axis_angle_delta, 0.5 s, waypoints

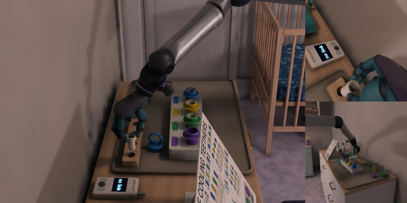R 758 243 102, 1 1 -100, 91 42 1, 25, tips 15 25 124, 23 64 126, 7 66 125, -10 40 61, -21 40 55. Base. Camera 665 1368 839, 2 -87 -48, -100 0 -4

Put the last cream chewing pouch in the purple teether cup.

position: -9.9 -2.1 5.5; rotation: -0.61 0.69 0.38 0.1; gripper: 0.8; thumb: 0.2 1.1 -0.2; index: -0.1 -0.8 -0.2; middle: 0.0 -0.3 -0.1; ring: 0.0 0.1 -0.4; little: 0.0 0.1 -0.3
base: 0.0 0.0 0.0
